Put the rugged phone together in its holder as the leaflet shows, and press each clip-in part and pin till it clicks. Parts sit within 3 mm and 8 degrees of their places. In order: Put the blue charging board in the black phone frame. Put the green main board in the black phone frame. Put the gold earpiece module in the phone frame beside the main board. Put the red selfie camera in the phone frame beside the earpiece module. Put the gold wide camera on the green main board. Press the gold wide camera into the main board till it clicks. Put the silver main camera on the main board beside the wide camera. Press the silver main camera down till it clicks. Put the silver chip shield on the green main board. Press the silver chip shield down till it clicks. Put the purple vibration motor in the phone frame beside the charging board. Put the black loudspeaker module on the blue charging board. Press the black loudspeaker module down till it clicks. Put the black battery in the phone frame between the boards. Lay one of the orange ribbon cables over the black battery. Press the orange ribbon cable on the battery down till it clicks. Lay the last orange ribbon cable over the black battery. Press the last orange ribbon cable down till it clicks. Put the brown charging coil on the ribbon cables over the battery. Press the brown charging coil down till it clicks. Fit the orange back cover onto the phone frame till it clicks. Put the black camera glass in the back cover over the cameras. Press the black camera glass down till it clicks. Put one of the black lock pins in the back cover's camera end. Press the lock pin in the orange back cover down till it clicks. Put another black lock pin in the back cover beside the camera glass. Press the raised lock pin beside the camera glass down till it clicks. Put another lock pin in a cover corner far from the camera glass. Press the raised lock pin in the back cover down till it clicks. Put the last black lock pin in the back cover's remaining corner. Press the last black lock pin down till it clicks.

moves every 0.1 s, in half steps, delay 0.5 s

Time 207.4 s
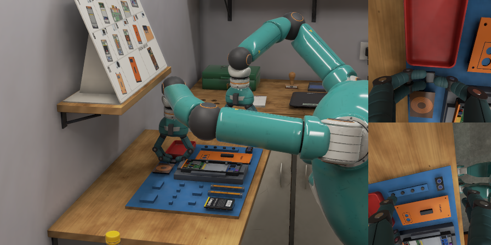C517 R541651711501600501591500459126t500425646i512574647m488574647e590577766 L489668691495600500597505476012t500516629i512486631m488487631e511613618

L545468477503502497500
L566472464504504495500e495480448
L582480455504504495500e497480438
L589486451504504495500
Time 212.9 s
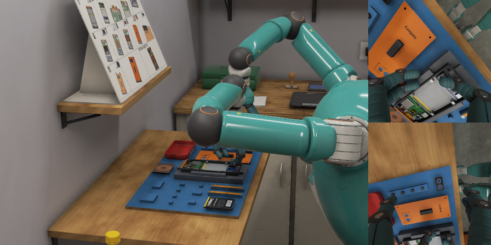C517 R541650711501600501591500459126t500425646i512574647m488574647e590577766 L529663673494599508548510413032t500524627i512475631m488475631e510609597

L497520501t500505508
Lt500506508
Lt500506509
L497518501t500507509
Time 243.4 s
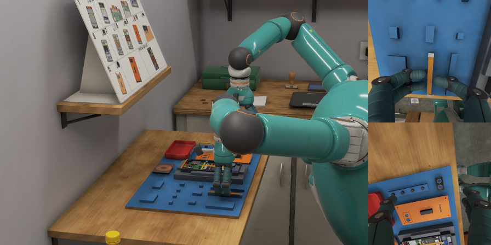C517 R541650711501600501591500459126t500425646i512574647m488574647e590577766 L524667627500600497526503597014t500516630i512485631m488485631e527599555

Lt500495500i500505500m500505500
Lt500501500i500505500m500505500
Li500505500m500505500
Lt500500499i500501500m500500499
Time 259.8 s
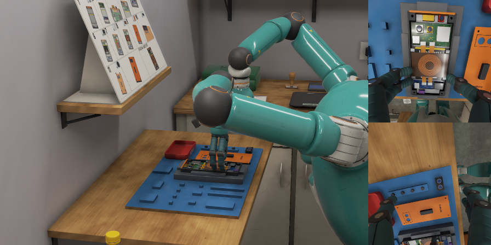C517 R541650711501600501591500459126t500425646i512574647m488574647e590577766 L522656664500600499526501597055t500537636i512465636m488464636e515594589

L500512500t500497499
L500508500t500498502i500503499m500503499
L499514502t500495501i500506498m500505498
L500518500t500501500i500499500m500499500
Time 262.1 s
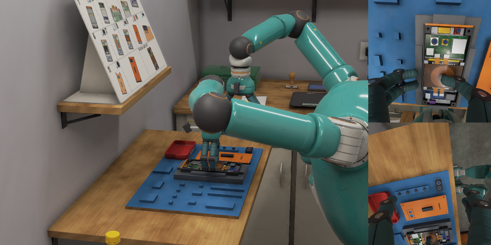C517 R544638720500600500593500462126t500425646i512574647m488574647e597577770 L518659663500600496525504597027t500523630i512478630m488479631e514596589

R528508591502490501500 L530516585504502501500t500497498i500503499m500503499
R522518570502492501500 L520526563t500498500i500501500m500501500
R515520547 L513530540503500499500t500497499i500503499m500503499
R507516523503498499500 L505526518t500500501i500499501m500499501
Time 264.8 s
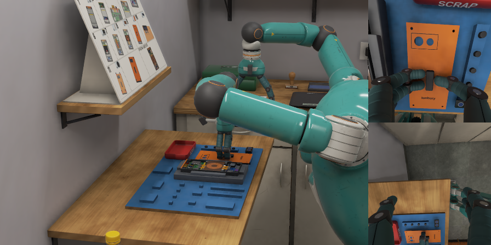C517 R555638757500600501597500476126t500425646i512574647m488574647e622593787 L529668696499600499525501597012t500515630i512486631m488486631e515600623

Lt500483489i500515492m500514492
hold
Lm500515492
hold
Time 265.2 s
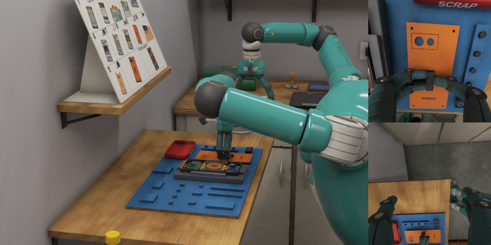C517 R555638757500600501597500476126t500425646i512574647m488574647e622593787 L529668696499600499525501597009t500514629i512488630m488488630e515600623

hold
L500498500
L500492500
L499476496
L496464486
L488458465
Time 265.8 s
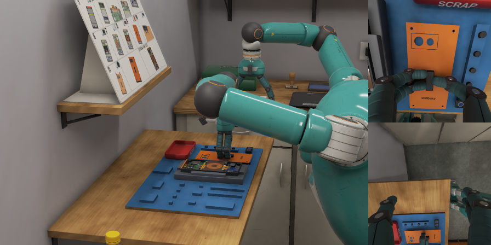C517 R555638757500600501597500476126t500425646i512574647m488574647e622593787 L529668696499600499525501597008t500514629i512488631m488488630e515600623

L480458443502500501500
L471468426
L466482414502500501500
L468494414502500501500e499492405
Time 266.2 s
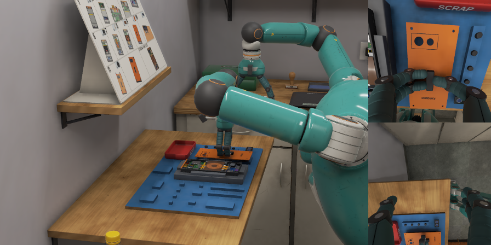C517 R555638757500600501597500476126t500425646i512574647m488574647e622593787 L529663694499600499525501597008t500514629i512488631m488488630e515597621

L472502424502500501500
L479508441
L484514457
L492516479
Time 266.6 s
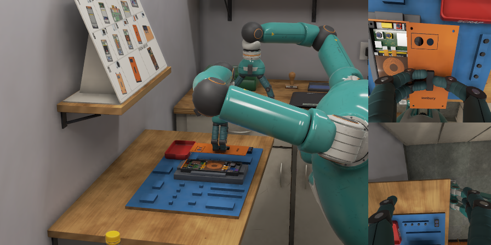C517 R555638757500600501597500476126t500425646i512574647m488574647e622593787 L523656679499600501525500597008t500514629i512488631m488488630e514595604

L497514495
L499510502
L499506502
L500504500
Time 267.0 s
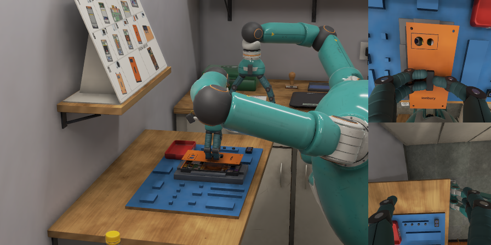C517 R555638756500600501597500476126t500425646i512574647m488574647e622593787 L518658666499600502525498597008t500514629i512488631m488488630e514595590

hold
L500500500
hold
hold
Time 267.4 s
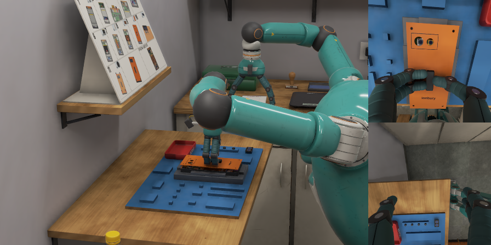C517 R555638757500600501597500476126t500425646i512574647m488574647e622593787 L518660665499600502525499597008t500514629i512488631m488488630e514596589

L500502500
L502506501501500498500
L501508503
L499506502
L500502500
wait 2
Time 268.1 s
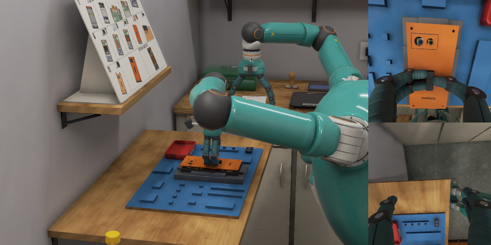C517 R555638757500600501597500476126t500425646i512574647m488574647e622593787 L518661665499600502525499597008t500514629i512488631m488488630e514597589

hold
hold
L500502500
L500504500
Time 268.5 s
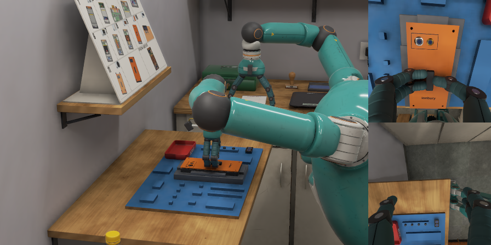C517 R555638757500600501597500476126t500425646i512574647m488574647e622593787 L518662665500600502525498597008t500514629i512488631m488488630e513597589

L500508500
L500512500
L500518500
L500524500
L500528500
L501530498
hold
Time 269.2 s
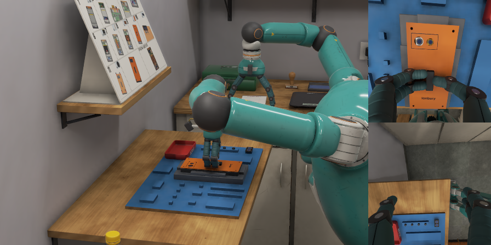C517 R555638756500600501597500476126t500425646i512574647m488574647e622593787 L518662666499600502525498597008t500514629i512488631m488488630e513598589

hold
hold
L500518500
L502510501
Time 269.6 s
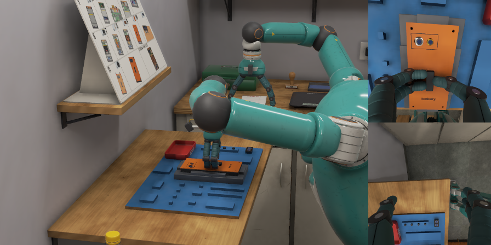C517 R555638756500600501597500476126t500425646i512574647m488574647e622593787 L518663666499600503525498597009t500514628i512488629m488488629e513598589

L502502501
L503498499t500487492i500512494m500511495
L503498499t500495497i500504498m500504498
L500498500t500501499i500499499m500499499
L500498500t500503499i500498499m500498499
Li500498499m500498499
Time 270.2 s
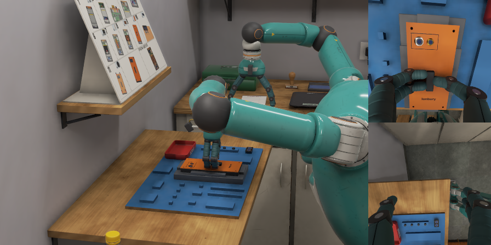C517 R555638756500600501597500476126t500425646i512574647m488574647e622593787 L518663666499600502525498597009t500514628i512488630m488488629e513598590

hold
Li500498500m500499500
Lt500500501i500498501m500498501
hold
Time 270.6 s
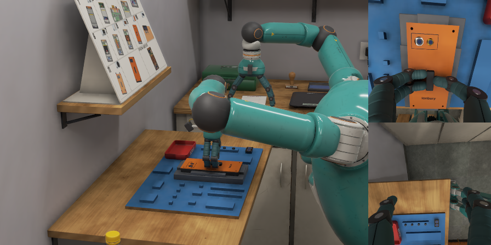C517 R555638757500600501597500476126t500425646i512574647m488574647e622593787 L518662665500600502525498597013t500516628i512486630m488486629e513598589

Lt500501501
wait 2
L505478506500508500500t500504500i500496500m500496500
L512458516499518502500
L527448540499538502500
L541450561499558502500i500498500e504474566
L549460576497574501500e505480583
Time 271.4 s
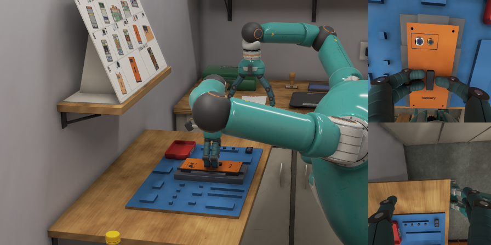C517 R555638757500600501597500476126t500425646i512574647m488574647e622593787 L518662665500600502526498597017t500518629i512484630m488484630e513598589

L554474582497580501500e508490595
L557490585497582501500
L557498585499584502500
L557512585498584499500
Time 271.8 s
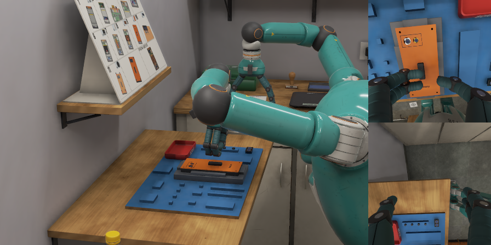C517 R555638756500600501597500476126t500425646i512574647m488574647e622593787 L524652673499600502550499586024t500521629i512481630m488481630e514593598

L555522585498584499500
L551538577500576500500
L544552566500566500500
L530556545500544500500
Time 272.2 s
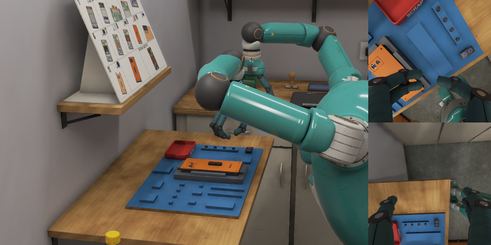C517 R555638757500600501597500476126t500425646i512574647m488574647e622593787 L537649694499600500594501534024t500521629i512480630m488480630e516593619

L516552524500524500500
L504538508
L499522502502502501500
L500510500
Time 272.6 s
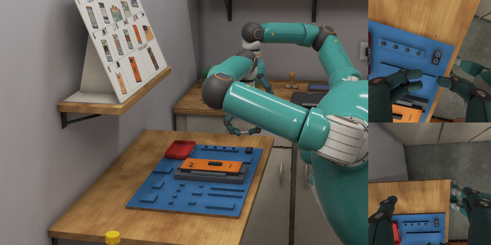C517 R555638757500600501597500476126t500425646i512574647m488574647e622593787 L547656708499600499599501486024t500521629i512480630m488480630e521600638

hold
L500502500
hold
hold
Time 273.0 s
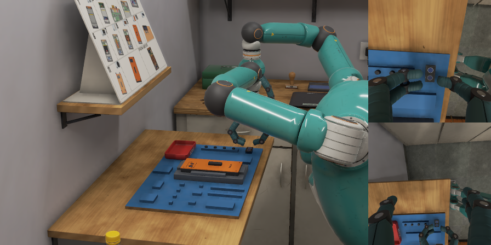C517 R555638757500600501597500476126t500425646i512574647m488574647e622593787 L549665711499600499597501475024t500521629i512480630m488480630e522605642

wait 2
L501506498
L501510498498502499500
L501512498
L500512500
L500508500
L500504500
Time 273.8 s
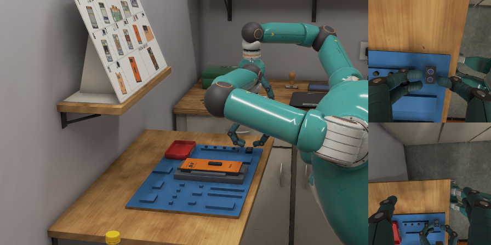C517 R555638757500600501597500476126t500425646i512574647m488574647e622593787 L549666711499600499597501475024t500521629i512480630m488480630e522606641

hold
Lt500494500i500505500m500504500
hold
Li500505500m500504500
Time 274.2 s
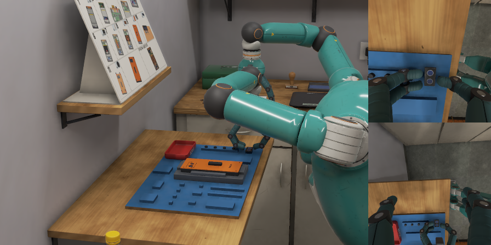C517 R555638757500600501597500476126t500425646i512574647m488574647e622593787 L549668711499600498597501474024t500521629i512480630m488480630e522607642

Lt500497500i500505500m500504500
Lt500502500i500501500m500500501
Lt500500499i500502499m500501499
Lt500499498i500502498m500501499
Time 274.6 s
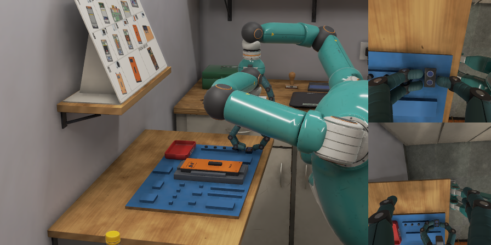C517 R555638757500600501597500476126t500425646i512574647m488574647e622593787 L549668711499600499597501474017t500517629i512483631m488483630e522607642

Lt500497499i500503499m500503499
hold
hold
L500498500
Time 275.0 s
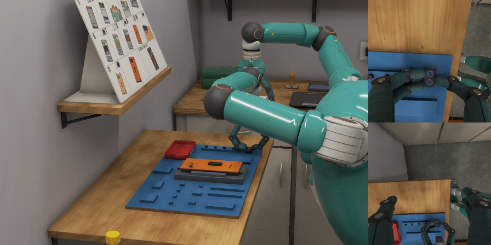C517 R555638757500600501597500476126t500425646i512574647m488574647e622593787 L549668711499600499597501474016t500518629i512485631m488485631e522607642

L500492500
L494474494t500496499i500503499
L486458485e496468480
L466452468e486470460
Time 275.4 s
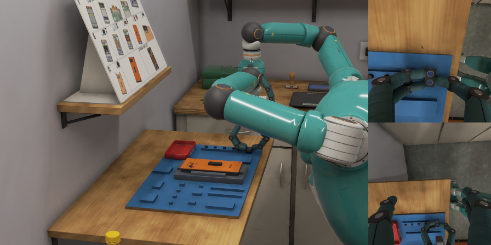C517 R555638757500600501597500476126t500425646i512574647m488574647e622593787 L549668711499600499597501474015t500517629i512485631m488485630e522607642

L445454449e476478442
L429462433500498500500
L421472425
L417484419
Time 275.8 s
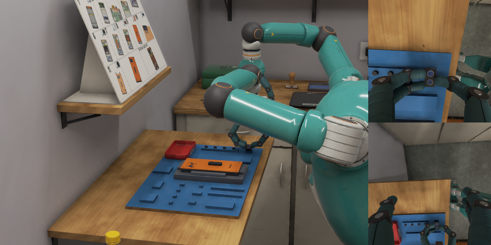C517 R555638757500600501597500476126t500425646i512574647m488574647e622593787 L547663710499600499597501474015t500517630i512485631m488485631e521603640

L417490419500498500500
L414496420
L416500421
L421508425e494508425
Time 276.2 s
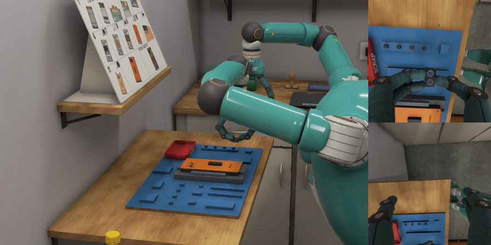C517 R555638757500600501597500476126t500425646i512574647m488574647e622593787 L533655696499600499597501475015t500517630i512485631m488485631e515600624

L429512433500498500500e498508432
L445518449e499512449
L463524465e500512468
L480520483
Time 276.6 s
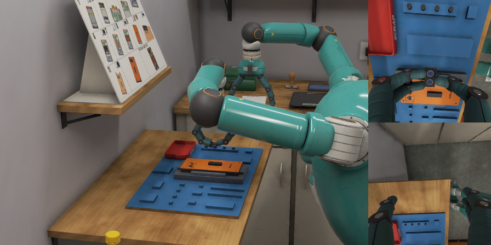C517 R555638757500600501597500476126t500425646i512574647m488574647e622593787 L513654677499600499597500476015t500517630i512485631m488485631e511602604

L493514496
L500512500
hold
L500502500
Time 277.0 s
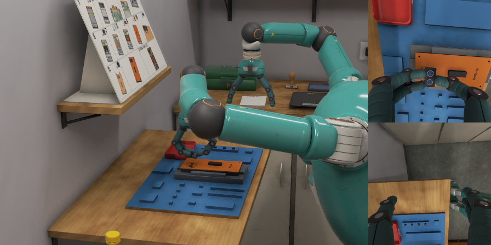C517 R555638756500600501597500476126t500425646i512574647m488574647e622593787 L503657667500600500597500477015t500517630i512485631m488485631e511605593

Lt500496497
hold
hold
hold
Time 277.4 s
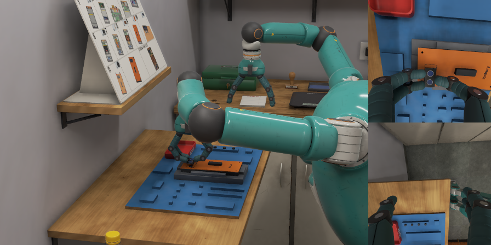C517 R555638757500600501597500476126t500425646i512574647m488574647e622593787 L502660667500600499597500477015t500517630i512485631m488485631e511605592

L502506501500502500500
L501510503
L499510502500502500500
L500506500
hold
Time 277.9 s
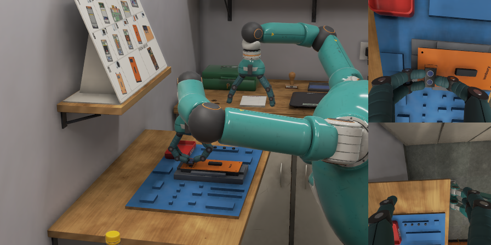C517 R555638757500600501597500476126t500425646i512574647m488574647e622593787 L502660667500600499597500477015t500517630i512485631m488485631e511606592

Lt500497498i500502499m500502499
Lt500499500i500501500m500501500
Lt500501500i500499500m500499500
Lt500502500i500498500m500498500
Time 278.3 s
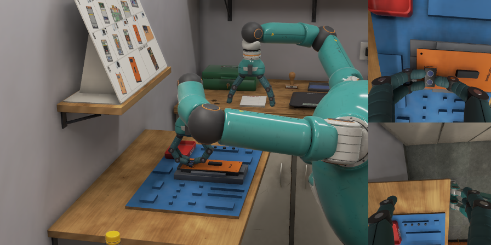C517 R555638757500600501597500476126t500425646i512574647m488574647e622593787 L502662667500600499597500475015t500517630i512485631m488485631e511607592

Lt500504500i500496500m500496500
Lt500503500
hold
hold
hold
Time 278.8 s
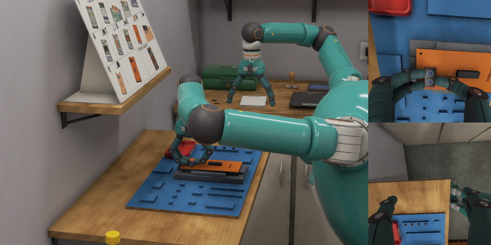C517 R555638757500600501597500476126t500425646i512574647m488574647e622593787 L502662667499600499597500475016t500518630i512484631m488484631e511607592

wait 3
L493490502499500502500
L487484502
L482490505501500504500
L480504504501500504500
L486508504
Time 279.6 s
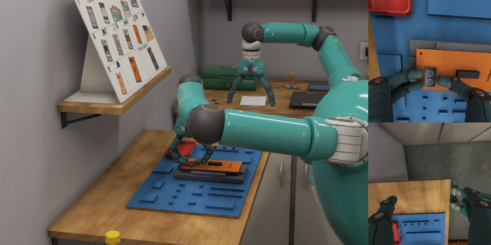C517 R555638757500600501597500476126t500425646i512574647m488574647e622593787 L502662667499600499597500475023t500521630i512481631m488481631e511607592

L495506503501500503500
L502510501
L503516499
L501518498i500500499
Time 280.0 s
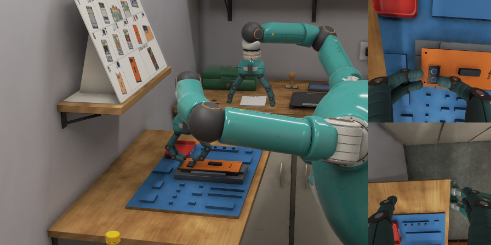C517 R555638757500600501597500476126t500425646i512574647m488574647e622593787 L498660668497600500597503475023t500521630i512481631m488481631e511606593

L501522498
L500526500t500501503
L498526499
hold
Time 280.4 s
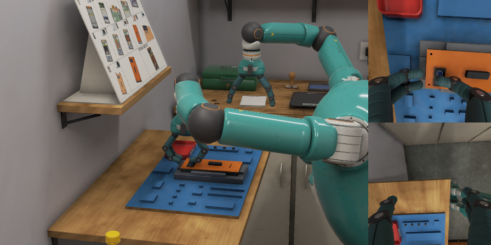C517 R555638757500600501597500476126t500425646i512574647m488574647e622593787 L498661668496600500597504475022t500520629i512481631m488481631e511607593

Lt500504507
Lt500505508
Lt500506509
hold
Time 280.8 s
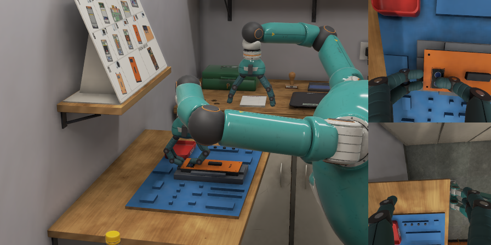C517 R555638756500600501597500476126t500425646i512574647m488574647e622593787 L499663668496600501597504475019t500517625i512481630m488481631e511607593

Lt500507509
L496522501t500508510
L494506500t500508510
L495490503t500503507i500504500m500505499
L500482515498488499500t500498502m500505500
L509476530500474500500t500495498i500505500
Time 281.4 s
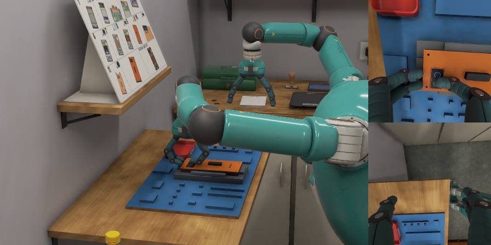C517 R555638756500600501597500476126t500425646i512574647m488574647e622593787 L499663668496600501597504475019t500517626i512481630m488481631e511607593

L520476550499458502500t500493495i500503499m500503499
L526484565500442500500t500489493i500507497m500507496
L528492578500432500500t500500499i500501500m500502499
L530496585500426500500t500497499i500504499m500505499
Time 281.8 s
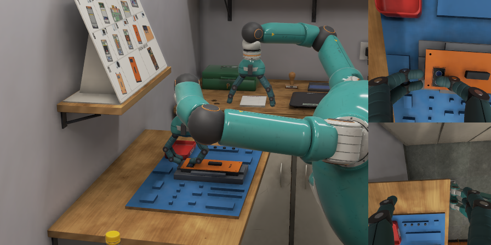C517 R555638757501600501597500476126t500425646i512574647m488574647e622593787 L498661668497600500597503476021t500520632i512483630m488483631e511606595

L531500587500424500500t500504503i500498502m500497502e519486592
L532504586499422502500
L532508586499422502500
L532514584499424502500
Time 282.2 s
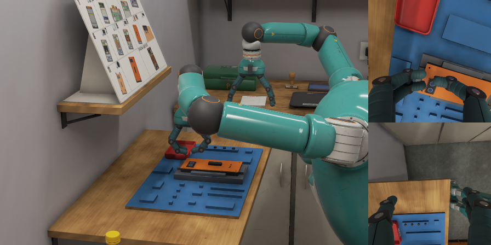C517 R555638757500600501597500476126t500425646i512574647m488574647e622593787 L502656680497600498599503512005t500511627i512489629m488489629e511603608

L529516581499428502500i500499500
L527520574499436502500
L520526557499450502500
L513528538499466502500
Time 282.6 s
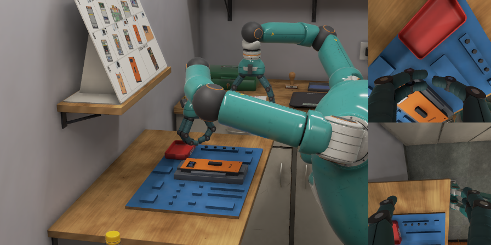C517 R555638757500600501597500476126t500425646i512574647m488574647e622593787 L510657701497600496572505569010t500514629i512488630m488487630e517601628

L507524519501482503500
L503518505
L500510500500500500500
L498506499
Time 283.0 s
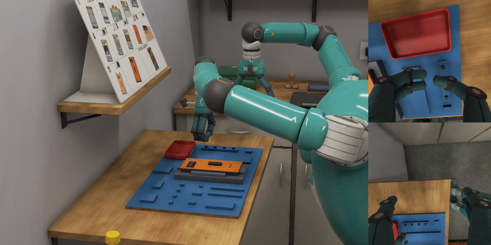C517 R555638757500600501597500476126t500425646i512574647m488574647e622593787 L515660715498600494537507593011t500515629i512487631m488487630e525604645

hold
hold
hold
hold
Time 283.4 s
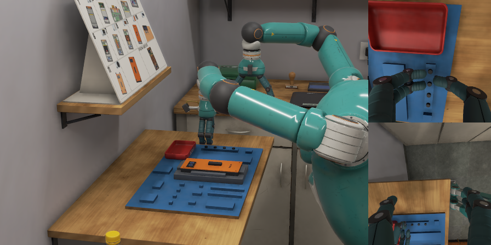C517 R555638756500600501597500476126t500425646i512574647m488574647e622593787 L516665719497600494525507597011t500515629i512487631m488487630e526606648

hold
L500504500
L500508500
L500510500
L502510501
